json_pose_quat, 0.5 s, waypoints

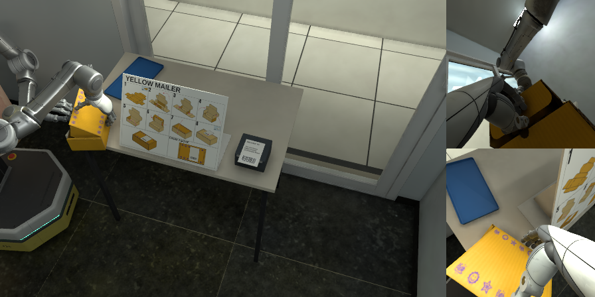R 621 -22 902, -66 7 -74, 75 12 -65, 104, tips 8 -15 130, 25 117 132, 6 116 133, -11 118 128. L 525 -35 890, 91 7 -42, -42 -3 -91, 12, tips 16 -37 135, 25 -66 135, 7 -64 136, -11 -66 131. Base. Camera 1226 -1086 2090, -5 61 -79, 100 7 -1
{"right": {"position": [0.621, -0.022, 0.902], "rotation": [0.287, -0.628, -0.691, 0.213], "gripper": 0.104, "thumb": [0.008, -0.015, 0.130], "index": [0.025, 0.117, 0.132], "middle": [0.006, 0.116, 0.133], "ring": [-0.011, 0.118, 0.128]}, "left": {"position": [0.525, -0.035, 0.890], "rotation": [0.396, -0.617, 0.573, -0.366], "gripper": 0.012, "thumb": [0.016, -0.037, 0.135], "index": [0.025, -0.066, 0.135], "middle": [0.007, -0.064, 0.136], "ring": [-0.011, -0.066, 0.131]}, "base": [0.000, 0.000, 0.000]}

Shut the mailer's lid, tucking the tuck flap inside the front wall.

{"right": {"position": [0.615, -0.022, 0.893], "rotation": [0.229, -0.640, -0.718, 0.151], "index": [0.025, 0.118, 0.132], "middle": [0.006, 0.117, 0.132]}, "left": {"position": [0.530, -0.034, 0.884], "rotation": [0.394, -0.619, 0.574, -0.364], "gripper": 0.000, "thumb": [0.018, -0.046, 0.135], "index": [0.025, -0.056, 0.136], "middle": [0.007, -0.055, 0.136], "ring": [-0.011, -0.056, 0.131]}, "base": [0.001, 0.000, 0.000]}
